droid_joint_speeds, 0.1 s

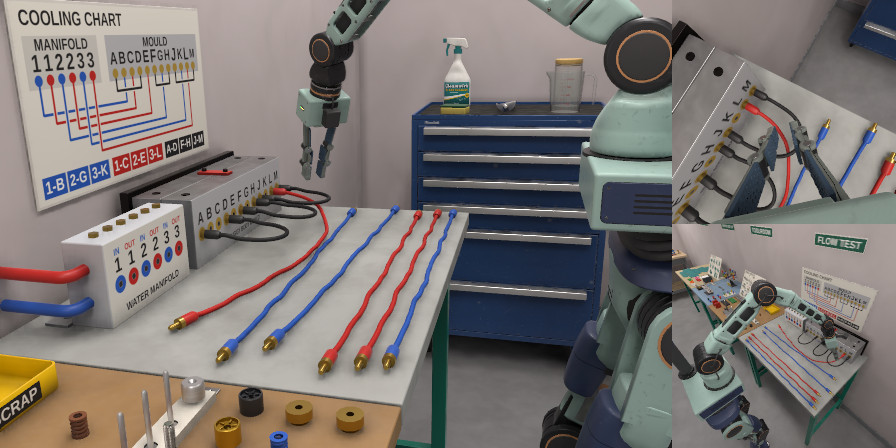R joints 8 48 -17 84 4 30 25, 640 -270 118, 26 -28 -93, -72 -69 1, 23. Torso joints 433. Base. Camera 185 1081 398, 28 -92 -28, -96 -28 -3

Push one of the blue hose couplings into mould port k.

[-0.12, 0.05, -0.28, -0.08, -0.16, 0.38, 1.07, 0.83, -0.013, 0.000, 0.000, 0.00]
